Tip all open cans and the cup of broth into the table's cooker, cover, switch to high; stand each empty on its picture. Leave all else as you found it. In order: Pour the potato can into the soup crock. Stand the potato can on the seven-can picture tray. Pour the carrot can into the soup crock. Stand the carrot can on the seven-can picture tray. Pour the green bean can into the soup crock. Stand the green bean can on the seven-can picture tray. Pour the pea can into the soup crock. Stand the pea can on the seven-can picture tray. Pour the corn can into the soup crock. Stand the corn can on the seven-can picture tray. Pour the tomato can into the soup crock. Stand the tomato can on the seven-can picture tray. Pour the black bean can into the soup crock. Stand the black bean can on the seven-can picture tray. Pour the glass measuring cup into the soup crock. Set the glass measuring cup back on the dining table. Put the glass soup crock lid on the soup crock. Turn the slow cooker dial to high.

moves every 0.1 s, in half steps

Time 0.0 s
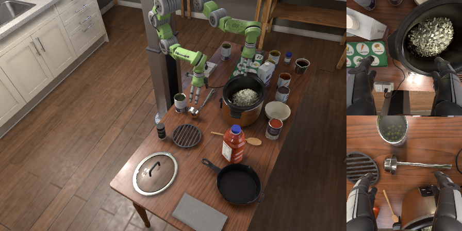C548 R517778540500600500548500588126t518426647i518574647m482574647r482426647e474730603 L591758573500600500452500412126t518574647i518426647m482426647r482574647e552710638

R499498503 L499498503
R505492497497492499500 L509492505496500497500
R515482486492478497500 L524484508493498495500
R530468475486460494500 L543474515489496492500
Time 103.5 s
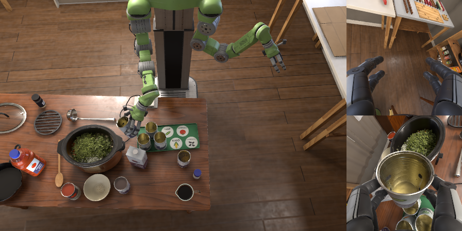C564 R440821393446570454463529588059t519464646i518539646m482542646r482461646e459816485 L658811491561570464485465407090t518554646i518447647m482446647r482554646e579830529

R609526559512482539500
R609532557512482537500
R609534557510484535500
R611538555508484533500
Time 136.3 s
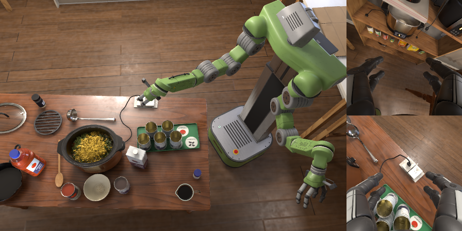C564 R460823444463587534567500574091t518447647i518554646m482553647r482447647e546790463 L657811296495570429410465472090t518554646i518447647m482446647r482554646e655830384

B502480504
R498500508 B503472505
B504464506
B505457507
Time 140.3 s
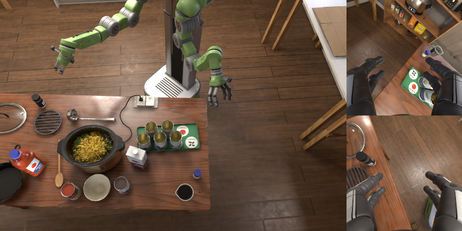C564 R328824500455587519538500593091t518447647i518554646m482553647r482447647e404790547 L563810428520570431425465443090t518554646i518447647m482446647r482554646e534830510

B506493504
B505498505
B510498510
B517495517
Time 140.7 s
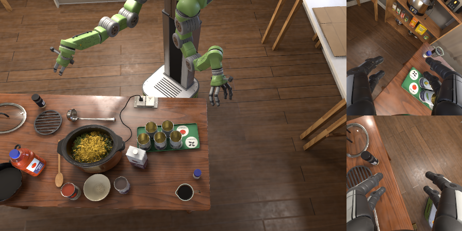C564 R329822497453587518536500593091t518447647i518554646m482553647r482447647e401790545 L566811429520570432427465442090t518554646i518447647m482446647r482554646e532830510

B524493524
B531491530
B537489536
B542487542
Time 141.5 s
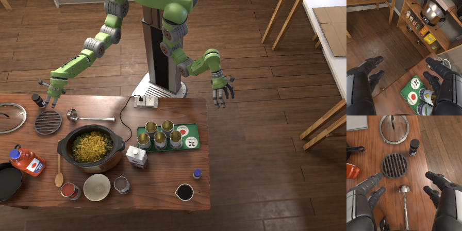C564 R325823441451587507514500599091t518447647i518554646m482553647r482447647e385790505 L571811428535570438441465427090t518554646i518447647m482446647r482554646e521830500

B561484559
B562484561
B562484561
B561484560
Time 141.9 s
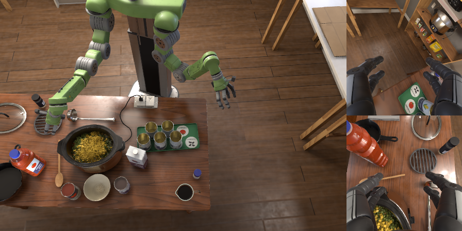C564 R332823394451587498495500600091t518447647i518554646m482553647r482447647e380790472 L576811428546570446456465417090t518554646i518447647m482446647r482554646e514830490

B560484559
B558484558
B555485555
B551486551
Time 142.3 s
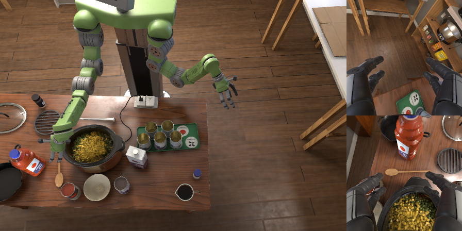C564 R345823356452587490479500598091t518447647i518554646m482553647r482447647e379790441 L580811429555570454470465411090t518554646i518447647m482446647r482554646e509830481

B548487547
B543488543
B537489537
B531491531
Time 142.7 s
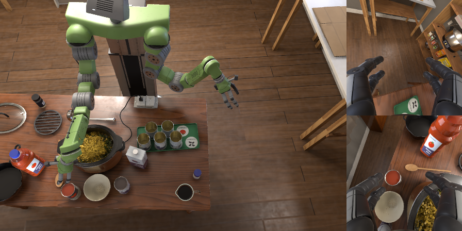C564 R359823330453587484468500595091t518447647i518554646m482553647r482447647e383790417 L583811431559570461481465408090t518554646i518447647m482446647r482554646e506830473

B525492525
B518494519
B512496512
hold
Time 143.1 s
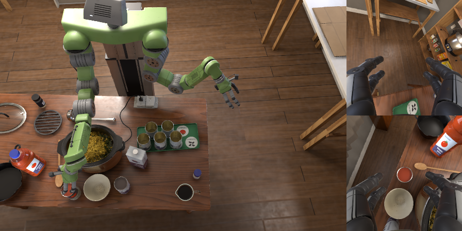C564 R365823321454587482463500593091t518447647i518554646m482553647r482447647e385790407 L584811431561570464485465407090t518554646i518447647m482446647r482554646e505830470

hold
hold
hold
hold
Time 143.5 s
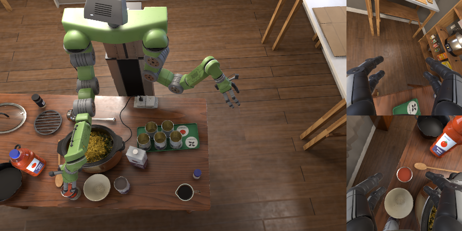C564 R365822321454587482463500593091t518447647i518554646m482553647r482447647e385790406 L584811432561570464485465407090t518554646i518447647m482446647r482554646e505830469

hold
hold
hold
hold
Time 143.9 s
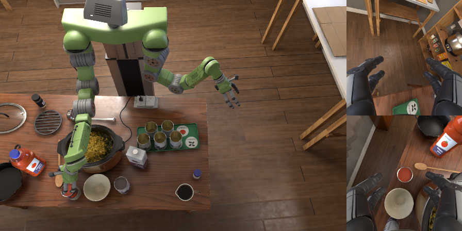C564 R365823321454587482463500593091t518447647i518554646m482553647r482447647e385790406 L584811431561570464485465407090t518554646i518447647m482446647r482554646e505830469

R494498502t500498500i500502500m500502500r500498500
R490506499t500496500i500504500m500504500r500496500
R484544499r500496500
R482586499500502500500
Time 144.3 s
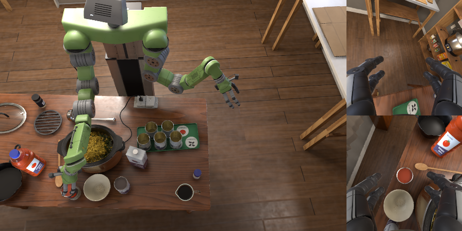C564 R363829320454587482463500593098t518443647i518557646m482557647r482443647e385792406 L584811432561570464485465407090t518554646i518447647m482446647r482554646e505830469

R480614497
R480618495
R480620497
R482612497498502500500
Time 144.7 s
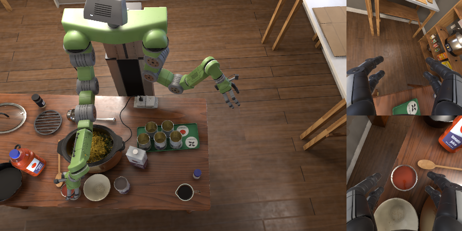C564 R359850319453587483464499593099t518443647i518558646m482557647r482443647e383805407 L584811431561570464485465407090t518554646i518447647m482446647r482554646e505830469

R484594499
R484576497
R486556497
R488540497
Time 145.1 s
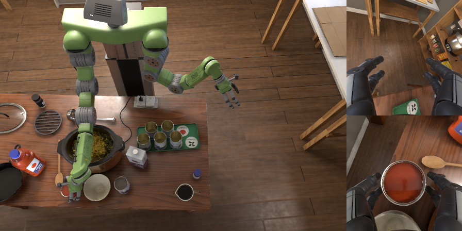C564 R356868318453587483465500594099t518443647i518558646m482557647r482443647e381811406 L584811432561570464485465407090t518554646i518447647m482446647r482554646e505830469

R490526499
R494516502
R496508502
hold
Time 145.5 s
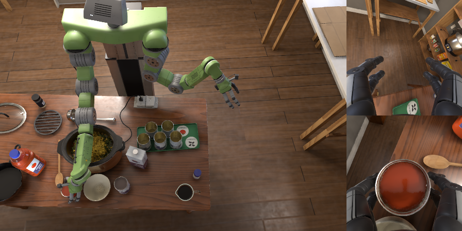C564 R355871318453587483465500594099t518443647i518558646m482557647r482443647e381813406 L584811432561570464485465407090t518554646i518447647m482446647r482554646e505830469

hold
hold
Rt500508500i500494500m500495500r500504500
hold
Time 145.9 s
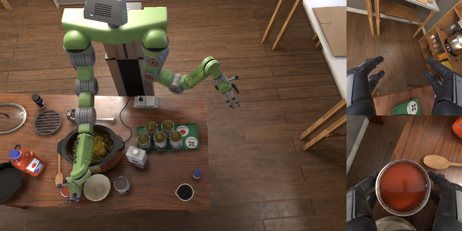C564 R355871318453587483465500594092t518447647i518555646m482555647r482445647e381813406 L584811432561570464485465407090t518554646i518447647m482446647r482554646e505830469

Rt500505500i500494500m500495500r500504500
Ri500494500m500495500r500504500
Ri500494500m500495500r500504500
Ri500494500m500495500r500504500
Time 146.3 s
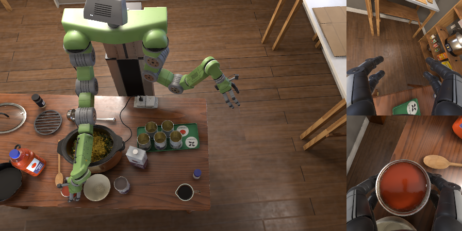C564 R355871318453587483465500594082t518450647i518548646m482549647r482449647e381813406 L584811432561570464485465407090t518554646i518447647m482446647r482554646e505830469

Rt500502500i500494500m500495500r500504500
Rt500503500i500494500m500495500r500504500
Rt500504500i500495500m500495500r500505500
Rt500504500i500495500m500495500r500505500
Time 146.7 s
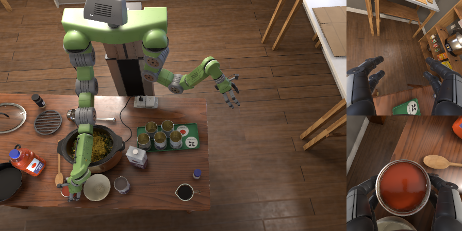C564 R355871318453587483465500594073t518452647i518542646m482544647r482454647e381813406 L584811432561570464485465407090t518554646i518447647m482446647r482554646e505830469

Rt500504500i500495500m500495500r500505500
Rt500504500i500495500m500495500r500505500
Rt500504500i500495500m500495500r500505500
Rt500505500i500500501m500499500r500500499
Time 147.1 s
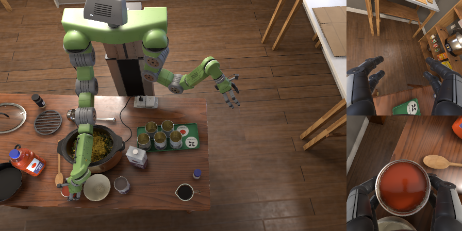C564 R355871318453587483465500594064t518458647i518538646m482539647r482458647e381813406 L584811432561570464485465407090t518554646i518447647m482446647r482554646e505830469

Rt500505500i500501500r500500499
R500500502t500501500
Rt500505500i500489499m500490499r500510500
Rt500512498i500479496m500480497r500519498
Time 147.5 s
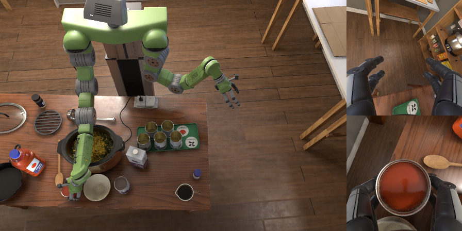C564 R355871318453587483465500594061t518460647i518537647m482539647r482459646e381813406 L584811432561570464485465407090t518554646i518447647m482446647r482554646e505830469

Rt500517497i500473494m500473494r500525496
Ri500475494
R500492502i500476494r500525495
R500480502
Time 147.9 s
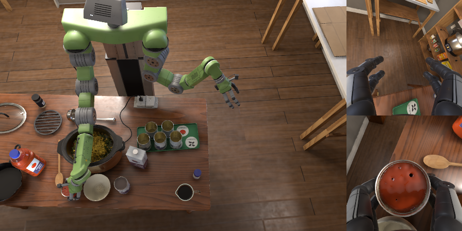C564 R355871318454587483465500594058t518461647i518535646m482537646r482460646e381813406 L584811432561570464485465407090t518554646i518447647m482446647r482554646e505830469

R498458502t500518497i500474494m500474494r500527495
R498430502
R506410506500498500500
R521396511500492500500
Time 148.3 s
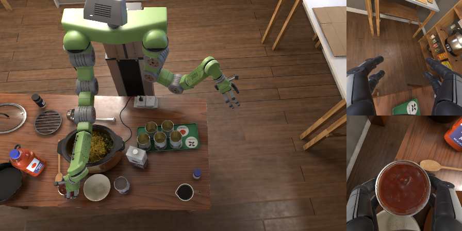C564 R356857318454587482464500593058t519462647i518535647m482537646r482460646e381810407 L584811431561570464485465407090t518554646i518447647m482446647r482554646e505830469

R539398520500486500500
R556406528500480500500
R566418532500476500500
R572420535500472500500
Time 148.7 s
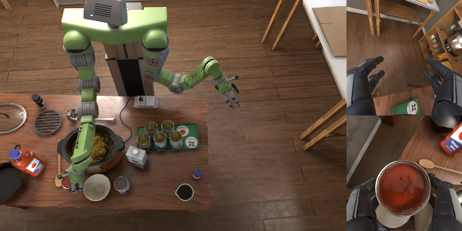C564 R368839323457587474450501587058t519462647i518535647m482537646r482460646e385807412 L584811431561570464485465407090t518554646i518447647m482446646r482554646e505830469

R574424537502468502500
R574426539502466502500
R576430539502466500500
R578432539502468500500
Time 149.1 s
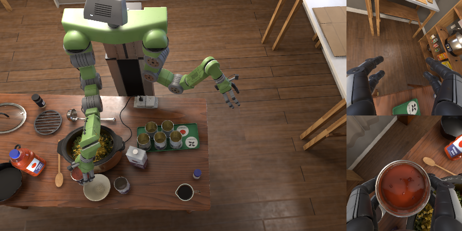C564 R384825330464586465431500572058t519462647i518535647m482537646r482460646e390804419 L584811432561570464485465407090t518554646i518447647m482446647r482554646e505830469

R582434539500468500500
R584438539500468500500
R584444541502472500500
R584452541502476500500
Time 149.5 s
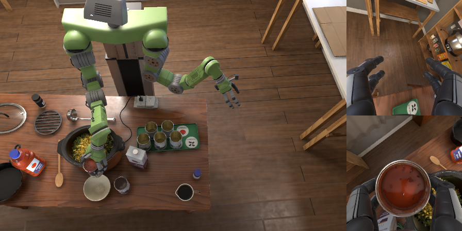C564 R399815336470586459419500558058t519462647i518535647m482537646r482460646e396800425 L584811432561570464485465407090t518554646i518447647m482446647r482554646e505830469

R572474537500480498500
R551500525500486498500
R527514516502492500500
R510508507
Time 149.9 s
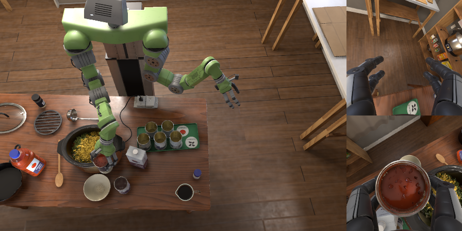C564 R411814341475587457413499549057t519462647i518535647m482537646r482460646e399800429 L584811432561570464485465407090t518554646i518447647m482446647r482554646e505830469

hold
hold
hold
hold
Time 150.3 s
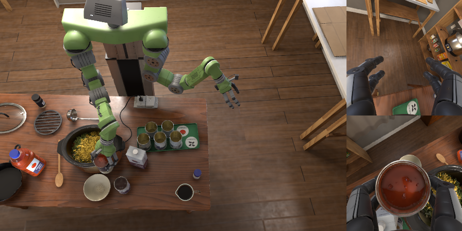C564 R411814341475587457413499549057t519462647i518535647m482537646r482460646e399800429 L584811431561570464485465407090t518554646i518447647m482446647r482554646e505830469

hold
R498496504
hold
hold
